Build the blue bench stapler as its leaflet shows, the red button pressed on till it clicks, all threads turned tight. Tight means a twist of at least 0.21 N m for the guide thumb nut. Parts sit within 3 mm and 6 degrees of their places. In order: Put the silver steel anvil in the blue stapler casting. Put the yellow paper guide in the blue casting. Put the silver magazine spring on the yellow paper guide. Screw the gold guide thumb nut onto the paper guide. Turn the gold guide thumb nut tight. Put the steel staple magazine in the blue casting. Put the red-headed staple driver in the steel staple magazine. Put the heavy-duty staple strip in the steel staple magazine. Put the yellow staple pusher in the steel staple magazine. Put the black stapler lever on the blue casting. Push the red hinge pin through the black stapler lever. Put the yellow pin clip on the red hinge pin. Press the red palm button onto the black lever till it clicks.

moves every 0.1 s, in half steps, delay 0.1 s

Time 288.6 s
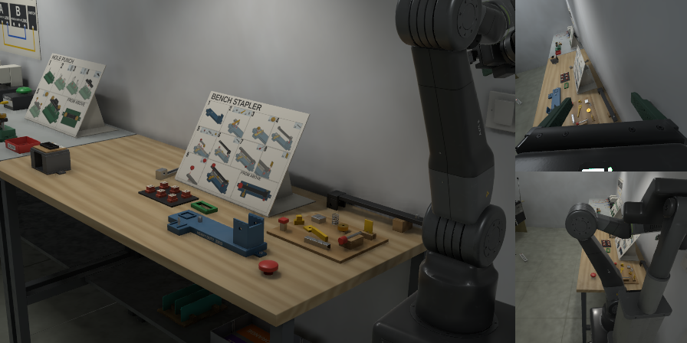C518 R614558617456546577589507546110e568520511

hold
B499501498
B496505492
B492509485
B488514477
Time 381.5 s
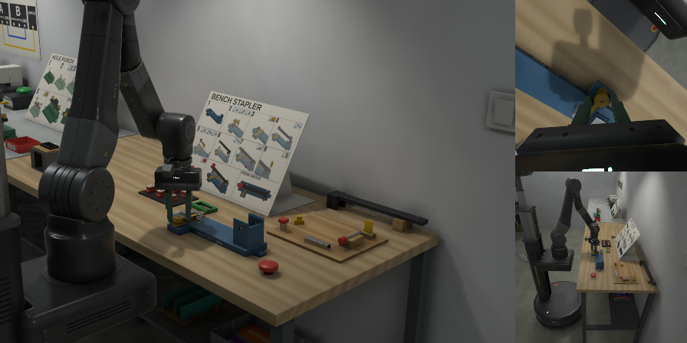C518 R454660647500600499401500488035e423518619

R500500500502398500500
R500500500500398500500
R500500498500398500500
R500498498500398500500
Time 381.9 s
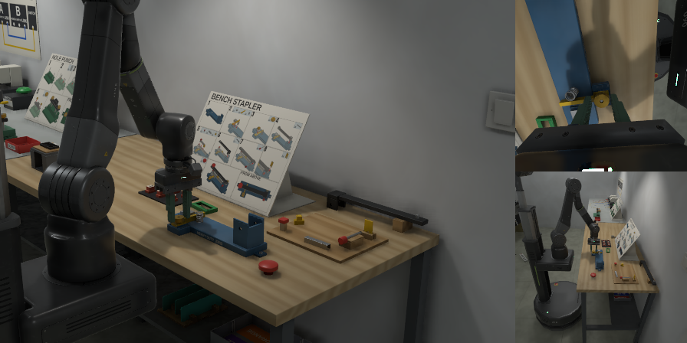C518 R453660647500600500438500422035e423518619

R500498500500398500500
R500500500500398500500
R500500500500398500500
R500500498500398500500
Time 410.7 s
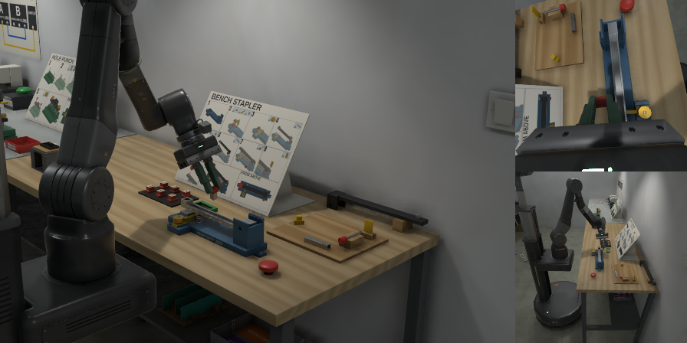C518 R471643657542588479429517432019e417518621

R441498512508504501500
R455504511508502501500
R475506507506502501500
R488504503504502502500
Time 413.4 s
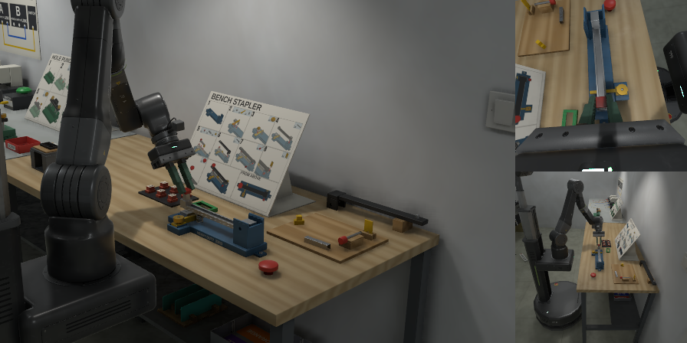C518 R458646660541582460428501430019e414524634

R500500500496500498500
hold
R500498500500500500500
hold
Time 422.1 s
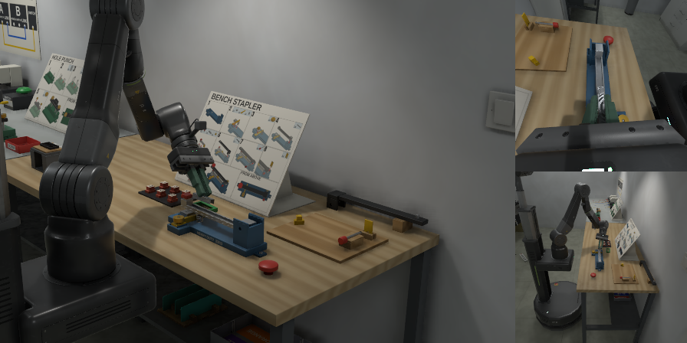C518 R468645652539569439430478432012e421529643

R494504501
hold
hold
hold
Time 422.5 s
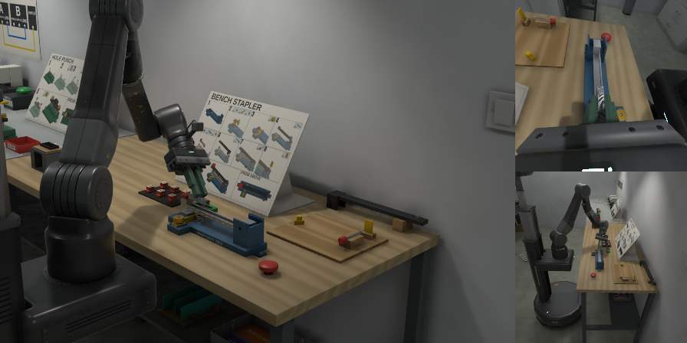C518 R467646652538569438430477433012e421530644

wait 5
R502500496
hold
hold
hold
R500500498
R500506498
R500510498
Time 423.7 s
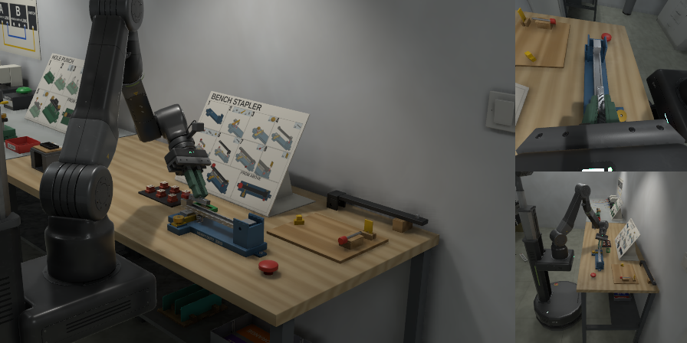C518 R468646652538569438430477433012e421530644

R500510498
R500508498
R500510498
R500510498
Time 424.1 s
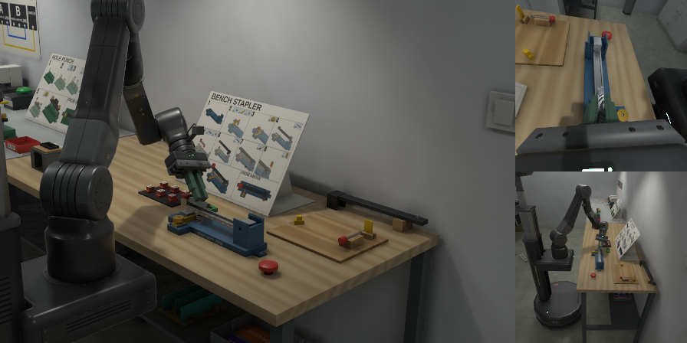C518 R468649652538569438430477433012e422531646

R500506498
R500504498
R502502500
R502500502
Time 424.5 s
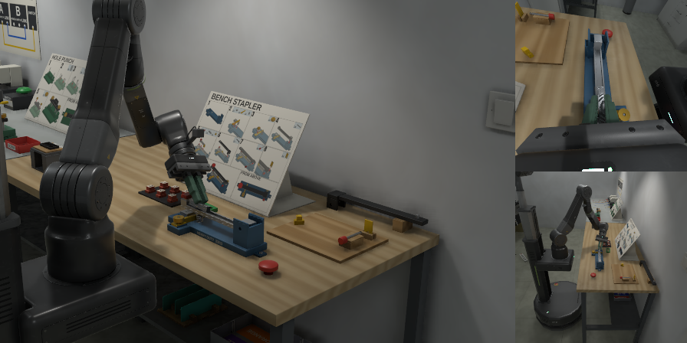C518 R468650652538569438430477433012e422532647

R502500502500502500500
R502500500504502498500
R500500498509502493500
R498500496511500489500
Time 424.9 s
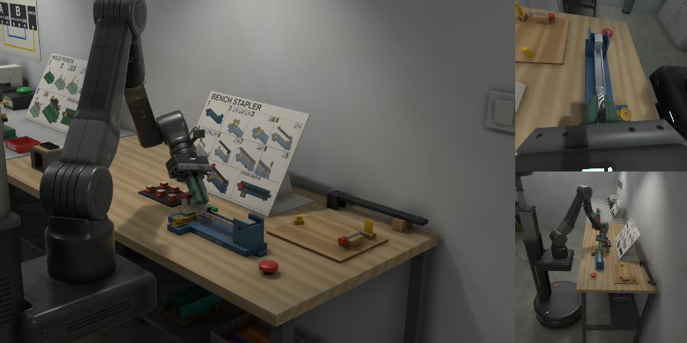C518 R468651653538569439429480433012e422532647

R498502496513500487500
R498502498515502484500
R498500496515502484500
R498500496511500489500
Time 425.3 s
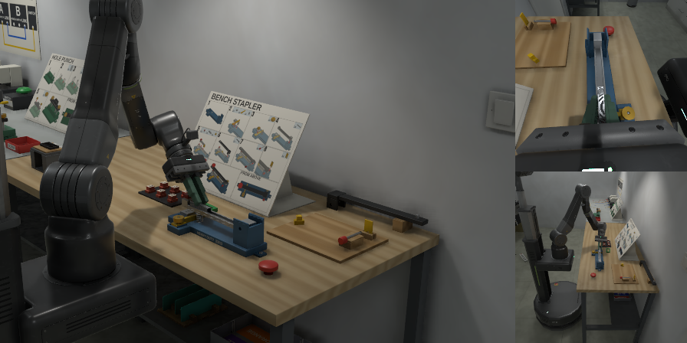C518 R468651652545571445427494432012e419530645

R498502496506498495500
R496502496
hold
R496500498500500500500
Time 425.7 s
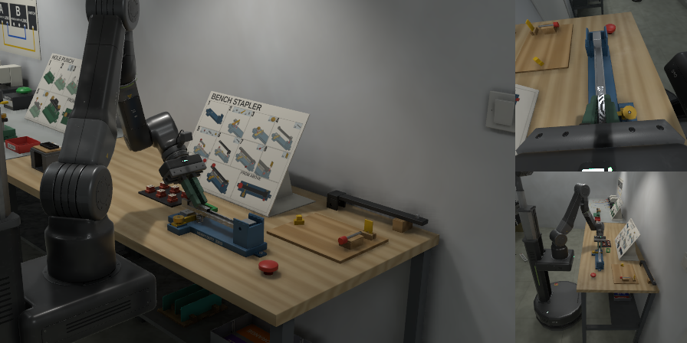C518 R467652652548571449427500431012e419530644

R498502498
hold
R500502496
hold
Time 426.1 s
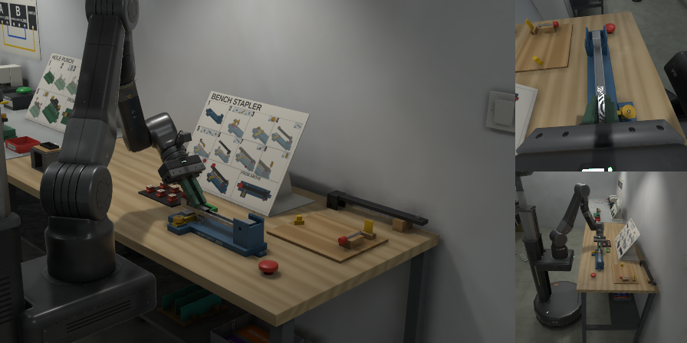C518 R467652652548571449427500431012e418530644

hold
R500498498
hold
hold
R500500498
R500500498500500500511
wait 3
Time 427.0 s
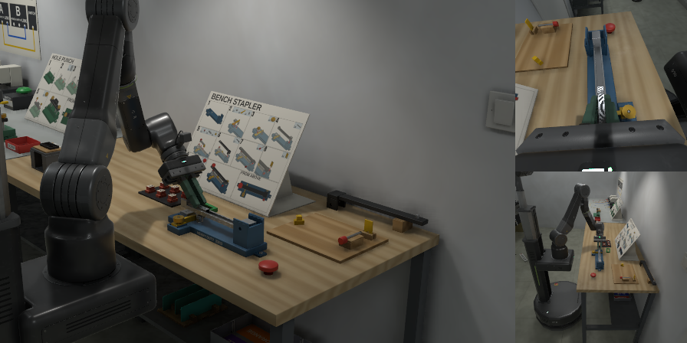C518 R467652652548571449427500431023e419530644

R500494498
R496482500
R500474504500496500510
R517472506500486500500
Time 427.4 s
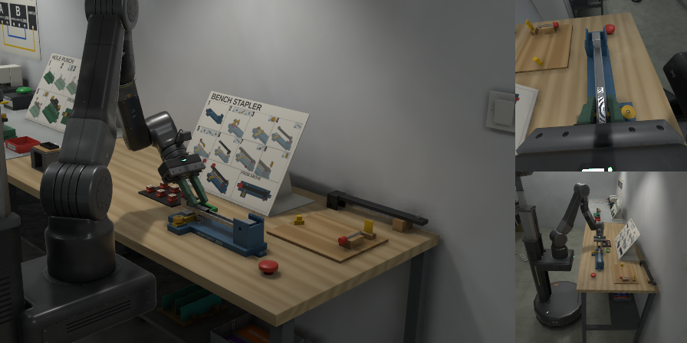C518 R466650652548571448427499431023e418529643

R541476506500476500500
R571484505502468500500
R593490503502464498500
R605496502500462498500
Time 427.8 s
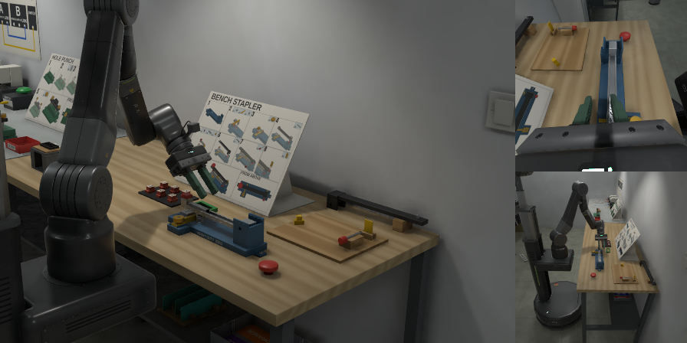C518 R478645654558571460443500418033e423526636

R609500503500462500500
R611504505500462500500
R611506503502462498500
R611510503502462498500
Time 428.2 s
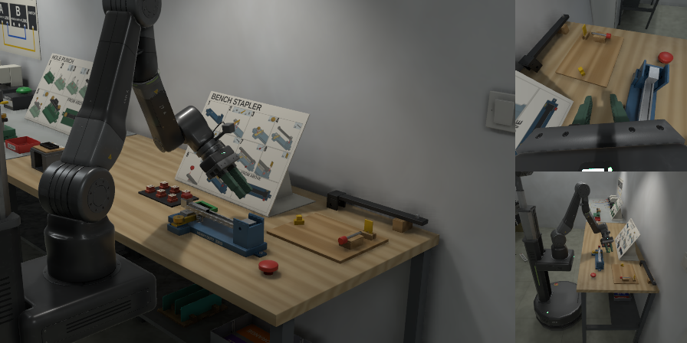C518 R502646656567571477468499405033e437527631

R605512504500464500500
R593514505500466500500
R573516503502470500500
R546516499502476500500
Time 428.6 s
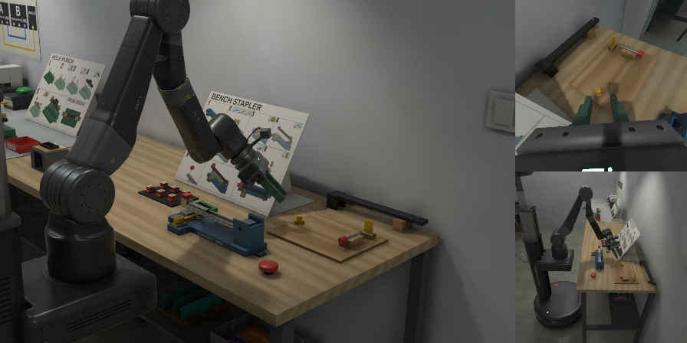C518 R524649657570571495493499400033e452530625

R526512499502484500500
R512506501500492498500
R504502502500496498500
hold
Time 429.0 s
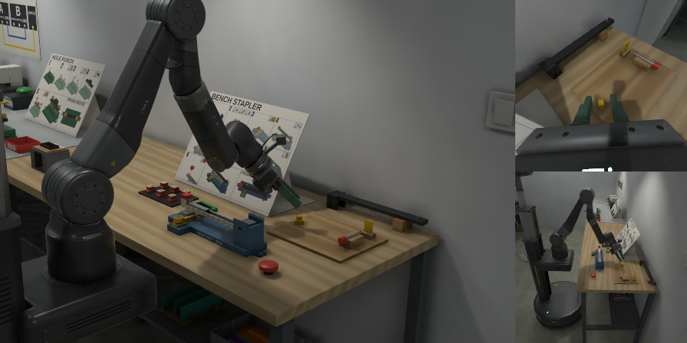C518 R530651657571571502504500400033e457531623

hold
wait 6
R496498500
hold
hold
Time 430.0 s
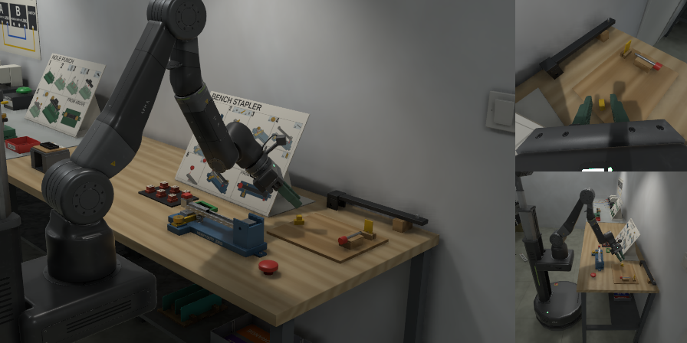C518 R529651657571571503504500400033e457531623

hold
R500504500500496500500
R500512500500492500500
R502522500500490500500
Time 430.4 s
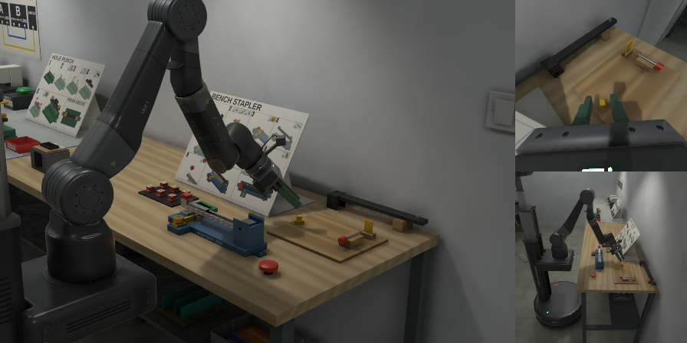C518 R530653658571570505507500400033e458532623

R504530500500490502500
R506530499
R506526499502498500500
R504522502
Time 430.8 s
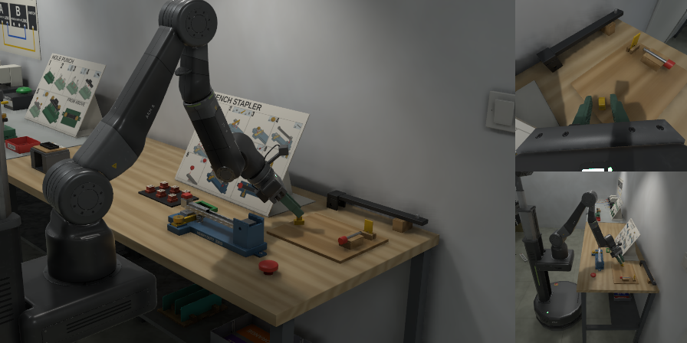C518 R531659658570571508512500401033e464536623

R504514500
R500506500
hold
hold
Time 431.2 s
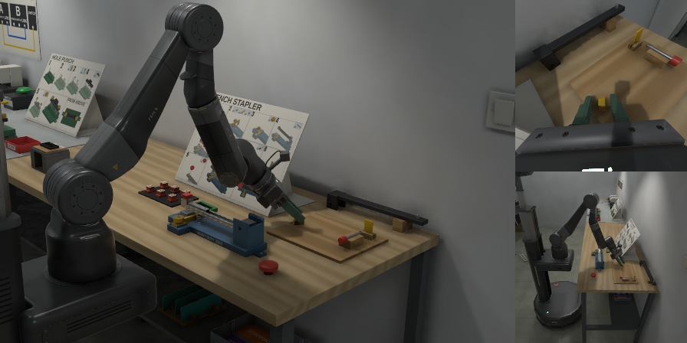C518 R531662658570571509512500401033e466537624

R500498498500500500475
hold
hold
hold
hold
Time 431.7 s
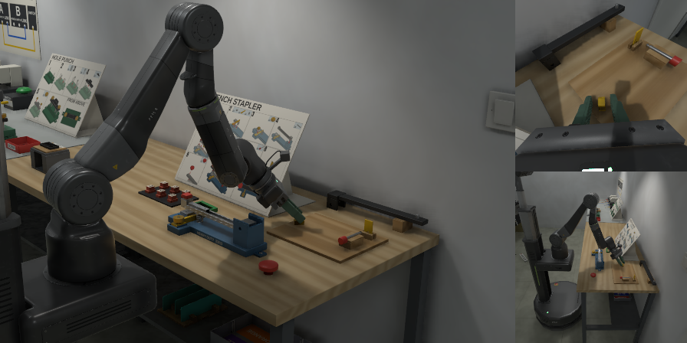C518 R532662658570571509512500401024e466537624

hold
hold
R498500500
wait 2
R498490498500502500500
R494480499502506500500
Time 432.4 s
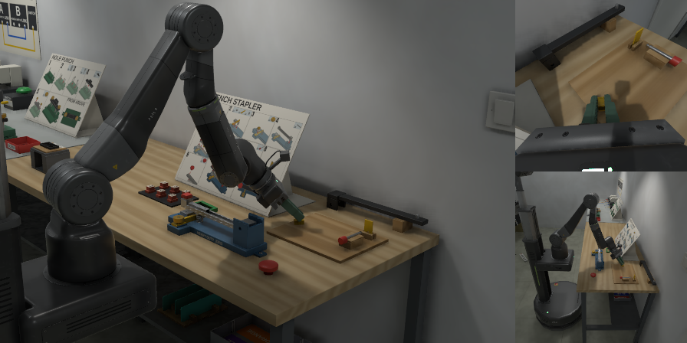C518 R532662658570571508511500401012e465537624

R481472494504514500500
R467470489504522500500
R446470485506528499500
R432472481508532499500
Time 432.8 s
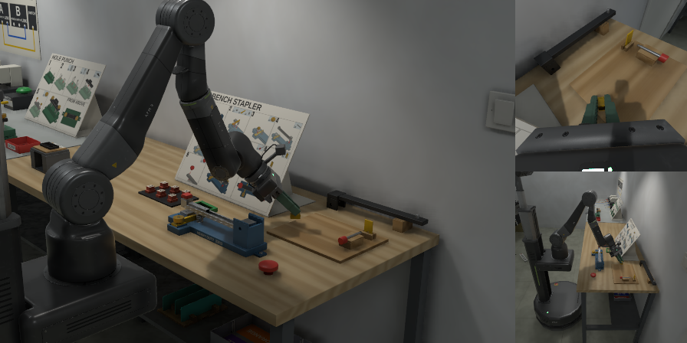C518 R526656656571571502499503400012e457532625

R424474480508532499500
R419476478508532499500
R417476478508534497500
R415478476506534497500
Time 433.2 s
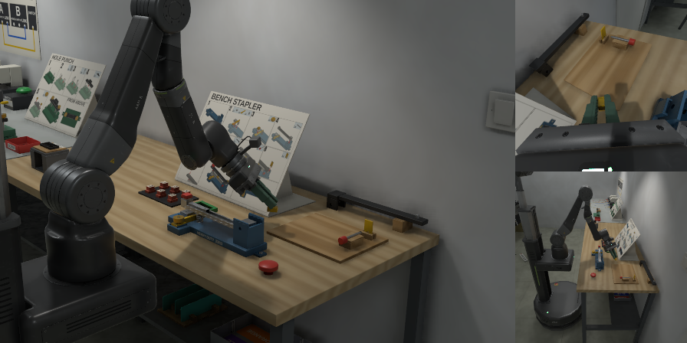C518 R510650652570571489475510404012e442527628

R415482476506534497500
R417484478508534497500
R420486480508534497500
R424490480506532497500
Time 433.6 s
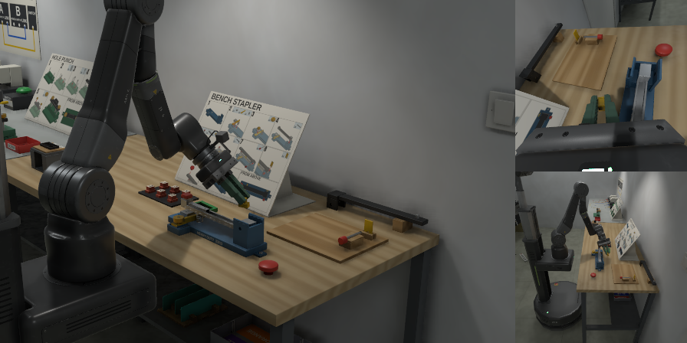C518 R491646647567570475451516414012e429523629

R434496482506530495500
R446500485506526495500
R463504490504520498500
R477506492502516498500
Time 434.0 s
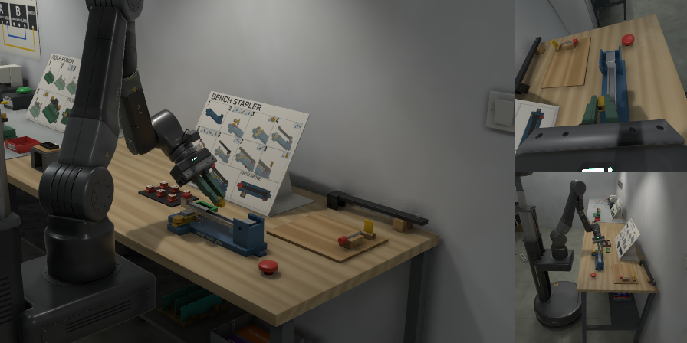C518 R477645643563569465435522427012e421523631

R490506497502510498500
R498504498502506500500
hold
hold
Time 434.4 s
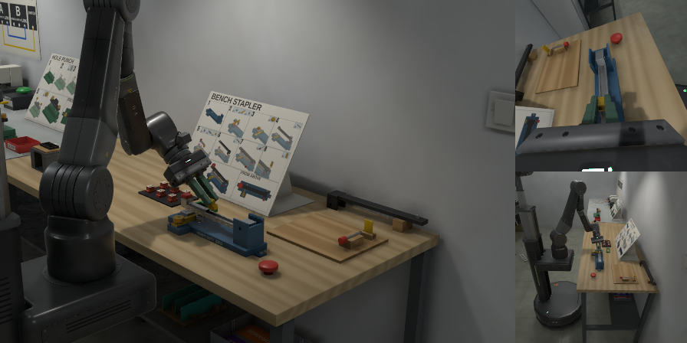C518 R475647642561569461430523432012e421523633

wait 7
R500500498
hold
hold
R500500500
R498504500
R496508502
R496510500
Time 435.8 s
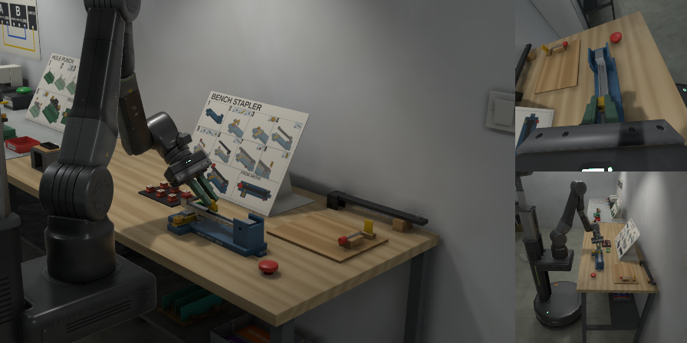C518 R475647643561569461430523432012e421524634

R498510500
R500508498
R500506498
R500504498500502500500
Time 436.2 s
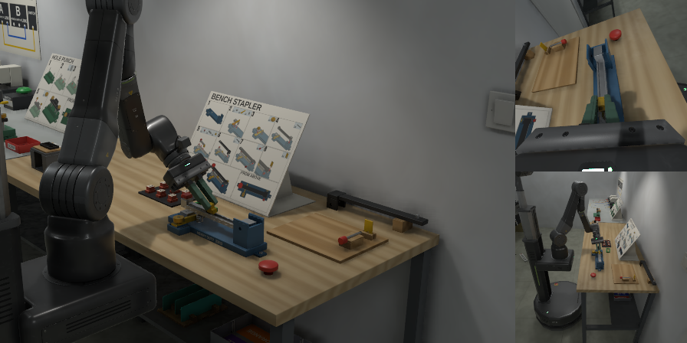C518 R475650643561569461431523432012e422525636

R498502496
R498502496500500500500
R498500496500498500500
R498500496496498504500
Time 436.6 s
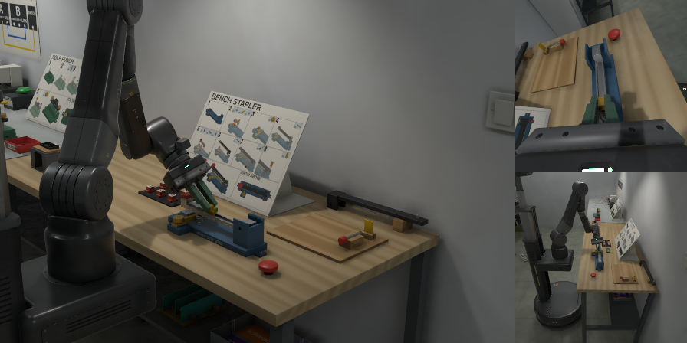C518 R475650643561569461430523432012e422525636

R500502498491498509500
R502502500489500511500
R500500500487500513500
R500500500485498516500
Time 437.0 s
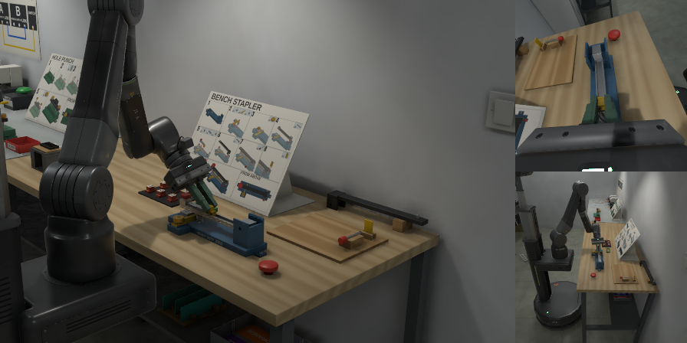C518 R475651643556570457430513430012e422526637

R502502500485500516500
R502502502489500509500
R500502504
R500500504500502500500
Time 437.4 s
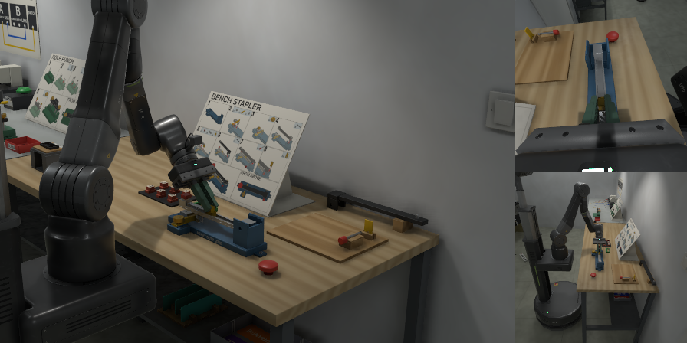C518 R475651643550571450429500429012e424528640

R500500504
R500502502
R500504500
hold
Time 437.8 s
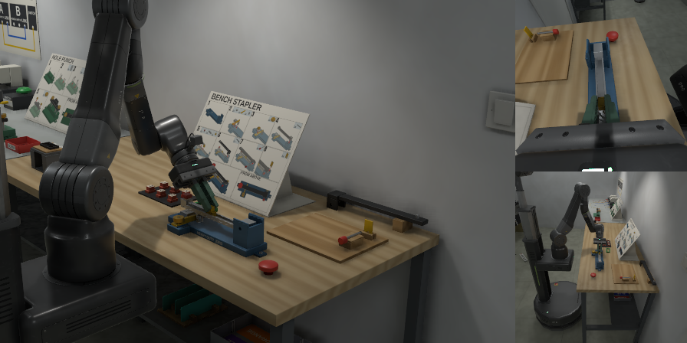C518 R475652644550571450428500430012e424528640

hold
R500500498
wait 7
R500500498500500500510
hold
hold
hold
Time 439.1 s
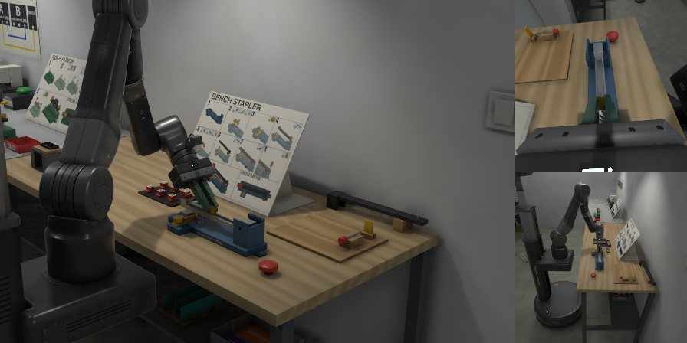C518 R475652644550571450429501430022e424528640

R500498498
R498488500
R496478504500500502540
R513472509507500505540
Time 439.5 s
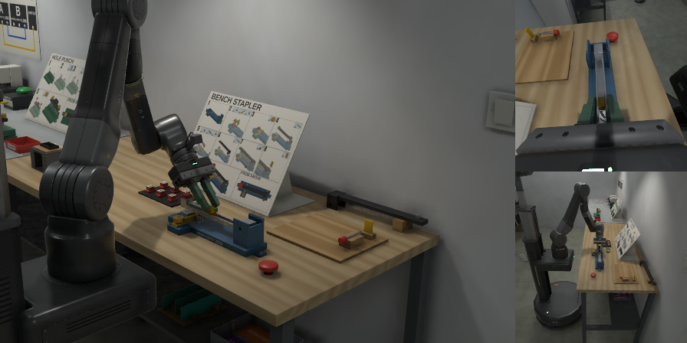C518 R474649644549571450429500430044e423527639

R535472513513500511531
R562476518516500515500
R584478520516500517500
R597482522516500515500
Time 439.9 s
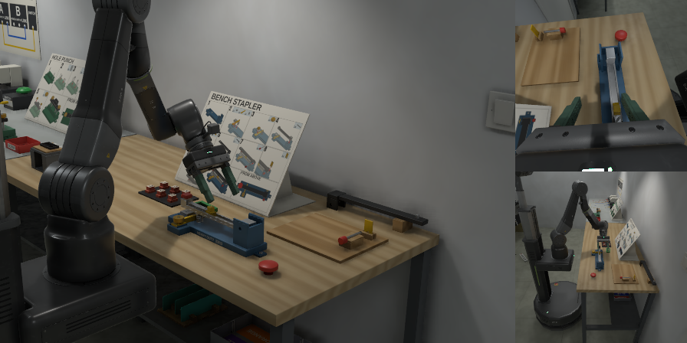C518 R487644649541581458428500430075e429524630

R599484522516498515500
R599486522515498513500
R599486520515500513500
R599488520513500513500
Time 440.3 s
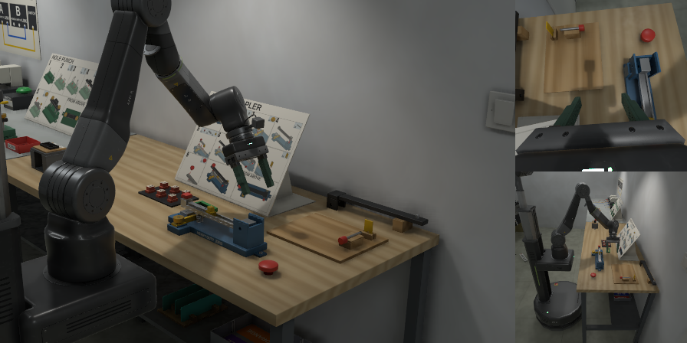C518 R509641654531589468429500430075e440526629

R599490520513498513500
R597490522515498513500
R597490520515500513500
R599490520513500513500
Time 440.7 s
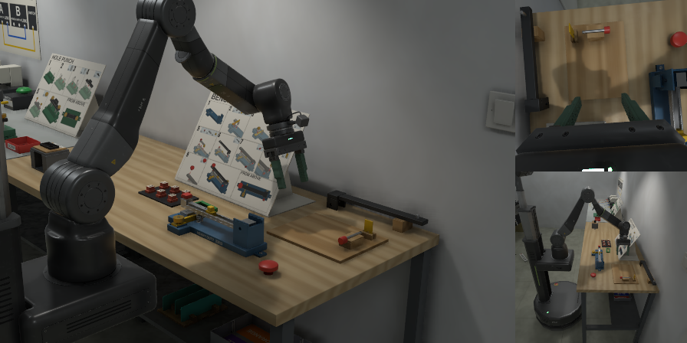C518 R529639659523595477429500430075e450531630

R599492522513498513500
R597494522515498513500
R597494522515500513500
R589496521515500513500
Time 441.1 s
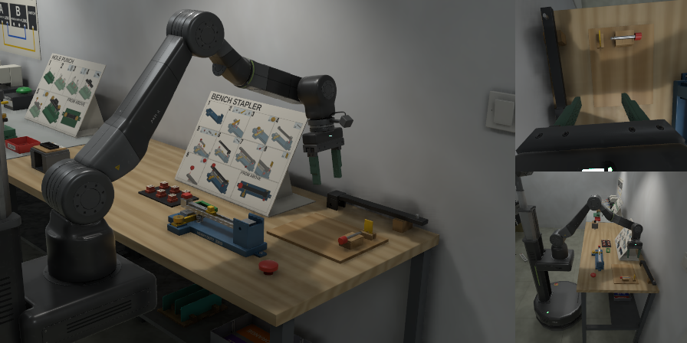C518 R554638664511599489429500429075e470546633

R580498520513500513500
R562500518513500511500
R542504514511500509500
R523502508507498505500
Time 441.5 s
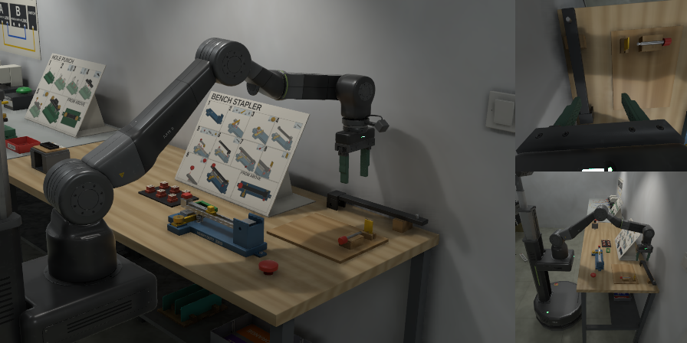C518 R568639668502600498430499429075e483560635

R511502505504500502500
R502502504
R500500502502500500500
hold
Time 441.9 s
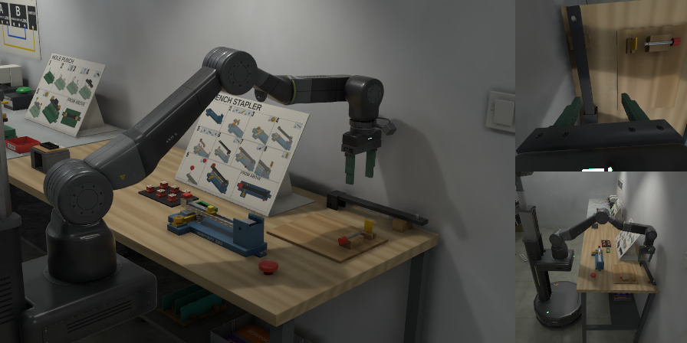C518 R570639669500600500430500429075e485563635

hold
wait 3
R496496500
hold
hold
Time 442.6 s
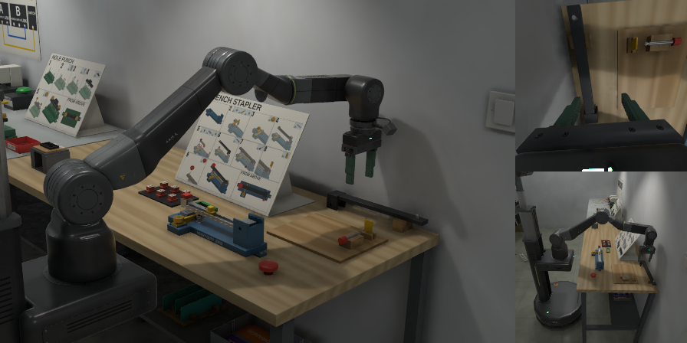C518 R570639669500600500430500429075e485563635

hold
R503512506
R509528511
R512544515
R512552515
